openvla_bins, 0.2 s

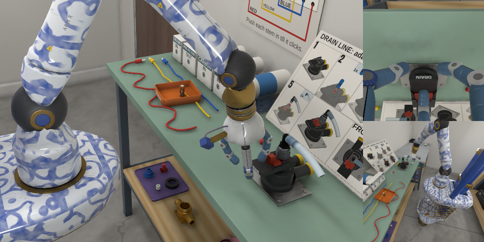R 150 95 931, 19 76 62, 5 -64 77, 49, tips 0 -31 146, 26 16 146, -30 18 148. Base. Camera 674, 3 -84 -54

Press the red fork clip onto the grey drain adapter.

110 114 108 126 126 130 104 128 122 128 133 131 128 126 130 127 128 128 128
